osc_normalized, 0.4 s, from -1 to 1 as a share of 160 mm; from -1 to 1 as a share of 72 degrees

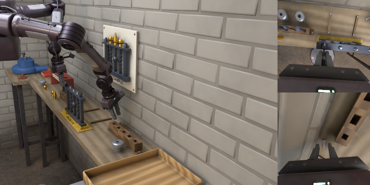R 575 -186 884, 32 9 -94, -74 -59 -31, 29. L 337 67 1005, 14 3 -99, 18 -98 0, 11. Base. Camera 159 -1477 1458, 37 88 -31, 93 -38 3

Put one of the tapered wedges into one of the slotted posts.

[0.000, 0.000, 0.000, 0.000, 0.000, 0.000, 0.47, 0.029, 0.007, 0.000, 0.000, 0.000, 0.000, 0.55, 0.000, 0.000, 0.000]
